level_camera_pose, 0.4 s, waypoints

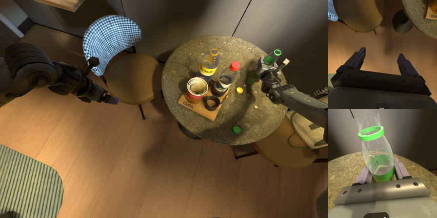R 575 680 548, 33 31 89, 94 1 -35, 58. L -234 540 273, 17 95 26, 82 0 -57, 91. Base. Camera 1541, 0 93 36, 100 0 0
R644670387533531589594501465058 L442635318517595526582500443091 B500500500

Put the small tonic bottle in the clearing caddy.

R644670387533531589594501465055
